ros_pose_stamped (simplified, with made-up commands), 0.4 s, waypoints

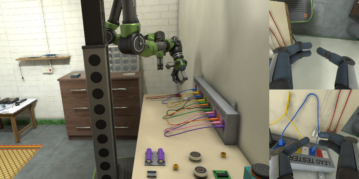R 354 -39 910, 3 7 -100, -31 95 6, 21, tips 0 -20 130, 12 18 131, -12 18 130. L 287 259 944, 1 -1 -100, 12 99 0, 11, tips 0 15 129, 12 -13 130, -12 -14 130. Base. Camera 52 -1227 1225, 3 96 -27, 100 -4 -5
right_pose: {position: {x: 0.3540, y: -0.0395, z: 0.9096}, orientation: {x: -0.158, y: 0.987, z: 0.031, w: 0.018}}
right_gripper: {position: 0.0210}
right_thumb: {thumb_x: 0.0000, thumb_y: -0.0199, thumb_z: 0.1295}
right_index: {index_x: 0.0115, index_y: 0.0185, index_z: 0.1308}
right_middle: {middle_x: -0.0115, middle_y: 0.0179, middle_z: 0.1303}
left_pose: {position: {x: 0.2866, y: 0.2590, z: 0.9445}, orientation: {x: 0.061, y: 0.998, z: -0.002, w: 0.004}}
left_gripper: {position: 0.0111}
left_thumb: {thumb_x: 0.0000, thumb_y: 0.0147, thumb_z: 0.1291}
left_index: {index_x: 0.0115, index_y: -0.0134, index_z: 0.1302}
left_middle: {middle_x: -0.0115, middle_y: -0.0135, middle_z: 0.1304}
base: {forward: 0.0000, left: 0.0000, turn_left: 0.000}

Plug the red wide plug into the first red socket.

right_pose: {position: {x: 0.3763, y: 0.0731, z: 0.8662}, orientation: {x: -0.059, y: 0.998, z: 0.006, w: 0.002}}
right_thumb: {thumb_x: 0.0000, thumb_y: -0.0200, thumb_z: 0.1295}
right_index: {index_x: 0.0115, index_y: 0.0186, index_z: 0.1308}
right_middle: {middle_x: -0.0115, middle_y: 0.0177, middle_z: 0.1302}
left_pose: {position: {x: 0.2785, y: 0.2639, z: 0.9473}, orientation: {x: 0.088, y: 0.996, z: -0.007, w: 0.011}}
left_gripper: {position: 0.0107}
left_thumb: {thumb_x: 0.0000, thumb_y: 0.0149, thumb_z: 0.1289}
left_index: {index_x: 0.0115, index_y: -0.0135, index_z: 0.1302}
left_middle: {middle_x: -0.0115, middle_y: -0.0136, middle_z: 0.1303}
